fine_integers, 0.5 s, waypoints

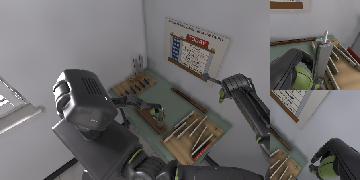R 518 -286 365, -1 0 -100, 100 0 -1, 0, tips 15 37 124, 16 56 126, 6 44 74, -10 40 66, -22 39 60. L 382 -40 142, -15 -62 -77, -97 23 0, 17, tips 18 -28 124, 24 -61 125, 7 -60 124, -10 -43 56, -22 -42 51. Base. Camera -25 -291 939, 46 50 -73, 63 -76 -12
51807,-28630,36493,-22179,-22125,45,0,1517,3725,12445,1633,5621,12590,626,4362,7449,-968,4016,6630,-2155,3921,5990,38158,-3992,14184,15845,-19914,5619,1691,1824,-2848,12433,2362,-6122,12529,651,-5954,12417,-992,-4323,5564,-2191,-4187,5084,0,0,0

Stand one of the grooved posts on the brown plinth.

51831,-28628,36485,-22179,-22131,49,58,1516,3772,12445,1618,5650,12575,652,4363,7472,-973,3948,6626,-2141,3928,5992,38048,-3890,13402,15792,-19979,5485,230,1291,-4153,12013,2294,-5538,12299,557,-5253,12107,-1004,-4350,5550,-2154,-4187,5079,-3,-2,-2
